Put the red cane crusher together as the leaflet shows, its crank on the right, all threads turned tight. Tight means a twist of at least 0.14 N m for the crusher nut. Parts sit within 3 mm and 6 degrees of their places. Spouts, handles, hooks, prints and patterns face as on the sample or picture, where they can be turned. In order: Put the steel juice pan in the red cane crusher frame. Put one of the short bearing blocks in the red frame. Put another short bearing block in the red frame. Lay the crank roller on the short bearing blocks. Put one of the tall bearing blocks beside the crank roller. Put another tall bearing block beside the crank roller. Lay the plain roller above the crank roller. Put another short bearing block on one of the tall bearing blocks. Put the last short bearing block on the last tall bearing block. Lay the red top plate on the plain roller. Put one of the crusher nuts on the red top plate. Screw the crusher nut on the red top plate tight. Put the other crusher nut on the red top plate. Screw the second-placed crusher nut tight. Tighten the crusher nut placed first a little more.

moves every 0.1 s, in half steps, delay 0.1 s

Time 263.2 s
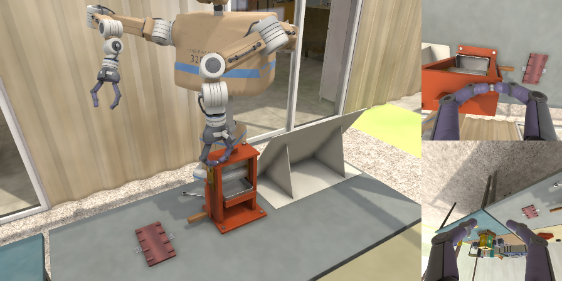C529 R386610537482585450597507477054t500465646i500535646e372537616 L498631452500600500409500460007t500512630i500488630e540541484

L502498503501624502500e497508499
L502498503501622502500
L502498503500622500500e495498503
L503498505498622501500
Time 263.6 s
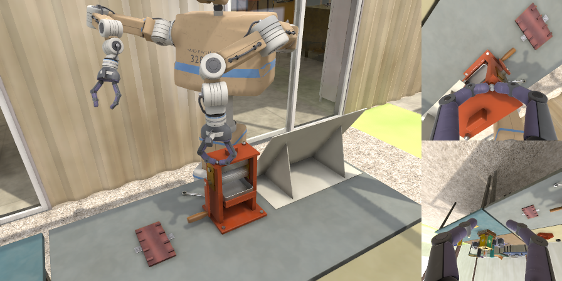C529 R386610537482585450597507477054t500465646i500535646e372537616 L498631452500600500410500543007t500512630i500488630e540541484

L503498505500616500500
L503498505500576500500
hold
L505498504501506502500
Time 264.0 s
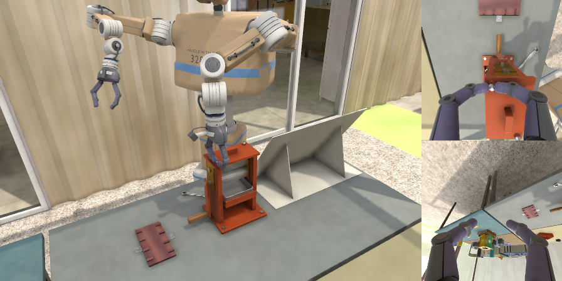C529 R386610537482585450597507477054t500465646i500535646e372537616 L498631452500600500455500589007t500512630i500488630e539538485

hold
hold
L505496504t500491494i500516490
L505496504500492500500t500497498i500506497
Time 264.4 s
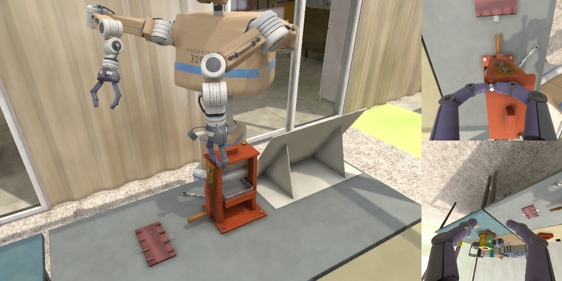C529 R386610537482585450597507477054t500465646i500535646e372537616 L498631452500600500456500590007t500512630i500488630e539538485

L505496504500454500500t500501500i500499500
L505496504500410500500t500503500i500497500
L504496502501386502500t500504500i500496500
L504498502501386502500
